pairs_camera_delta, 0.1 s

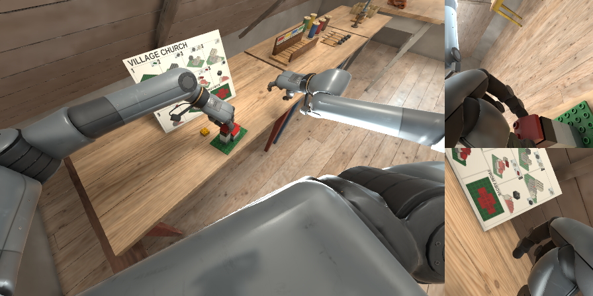R 239 -238 633, 4 1 100, -78 -63 4, 36, tips 17 10 123, 27 82 125, 6 43 75, -13 41 66. L 13 -84 559, 23 27 93, -91 -28 31, 15, tips 18 -24 123, 25 -65 125, 6 -45 63, -14 -43 56. Camera 535, 0 -54 -84

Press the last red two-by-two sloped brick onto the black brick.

R: position x=+0 y=+0 z=+0 thumb thumb_x=-1 thumb_y=+0 thumb_z=+0 index index_x=+0 index_y=+0 index_z=+0 middle middle_x=+0 middle_y=+0 middle_z=+0 ring ring_x=+0 ring_y=+0 ring_z=-1 | L: position x=+0 y=+1 z=+1 rotation rx=-0.1 ry=+0.0 rz=+0.0 grip=-15 thumb thumb_x=+6 thumb_y=-26 thumb_z=-8 index index_x=-2 index_y=+26 index_z=-11 middle middle_x=+0 middle_y=+0 middle_z=+0 ring ring_x=+0 ring_y=+0 ring_z=+0
